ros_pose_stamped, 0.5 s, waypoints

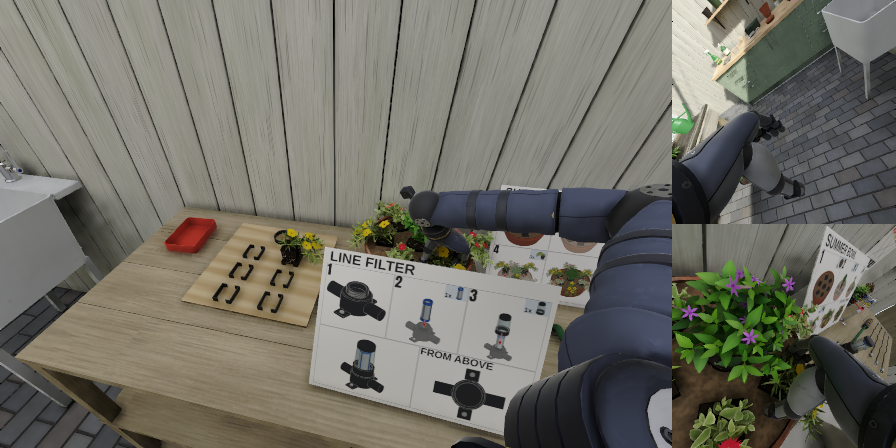R 429 -551 122, 6 4 -100, -24 -97 -6, 76, tips 15 1 124, 21 92 125, 4 91 125, -13 92 122, -27 88 109. L 370 640 355, 2 -2 -100, -63 -78 1, 85, tips 15 3 124, 21 -97 125, 4 -97 125, -13 -97 122, -28 -97 106. Base. Head -32 37. Camera 123 -46 646, 67 -42 -61, -53 -85 0
right_pose: {position: {x: 0.4289, y: -0.5514, z: 0.1223}, orientation: {x: -0.992, y: 0.121, z: -0.026, w: 0.026}}
right_gripper: {position: 0.0759}
right_thumb: {thumb_x: 0.0150, thumb_y: 0.0007, thumb_z: 0.1243}
right_index: {index_x: 0.0211, index_y: 0.0925, index_z: 0.1252}
right_middle: {middle_x: 0.0038, middle_y: 0.0908, middle_z: 0.1247}
right_ring: {ring_x: -0.0125, ring_y: 0.0916, ring_z: 0.1220}
right_little: {little_x: -0.0271, little_y: 0.0882, little_z: 0.1095}
left_pose: {position: {x: 0.3704, y: 0.6403, z: 0.3549}, orientation: {x: 0.943, y: -0.334, z: 0.013, w: 0.008}}
left_gripper: {position: 0.0853}
left_thumb: {thumb_x: 0.0147, thumb_y: 0.0034, thumb_z: 0.1240}
left_index: {index_x: 0.0207, index_y: -0.0967, index_z: 0.1252}
left_middle: {middle_x: 0.0039, middle_y: -0.0972, middle_z: 0.1251}
left_ring: {ring_x: -0.0129, ring_y: -0.0975, ring_z: 0.1219}
left_little: {little_x: -0.0276, little_y: -0.0968, little_z: 0.1062}
base: {forward: 0.0000, left: 0.0000, turn_left: 0.000}
head: {pan: -0.564, tilt: 0.652}

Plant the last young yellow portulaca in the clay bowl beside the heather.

right_pose: {position: {x: 0.4290, y: -0.5514, z: 0.1361}, orientation: {x: -0.992, y: 0.121, z: -0.026, w: 0.026}}
right_gripper: {position: 0.0847}
right_thumb: {thumb_x: 0.0149, thumb_y: -0.0041, thumb_z: 0.1243}
right_index: {index_x: 0.0213, index_y: 0.0977, index_z: 0.1251}
right_middle: {middle_x: 0.0037, middle_y: 0.0978, middle_z: 0.1247}
right_ring: {ring_x: -0.0126, ring_y: 0.0976, ring_z: 0.1220}
right_little: {little_x: -0.0278, little_y: 0.0980, little_z: 0.1059}
left_pose: {position: {x: 0.3705, y: 0.6404, z: 0.3548}, orientation: {x: 0.943, y: -0.334, z: 0.013, w: 0.008}}
left_gripper: {position: 0.0849}
left_thumb: {thumb_x: 0.0148, thumb_y: 0.0033, thumb_z: 0.1240}
left_index: {index_x: 0.0206, index_y: -0.0968, index_z: 0.1251}
left_middle: {middle_x: 0.0040, middle_y: -0.0973, middle_z: 0.1251}
left_ring: {ring_x: -0.0130, ring_y: -0.0977, ring_z: 0.1218}
left_little: {little_x: -0.0282, little_y: -0.0983, little_z: 0.1061}
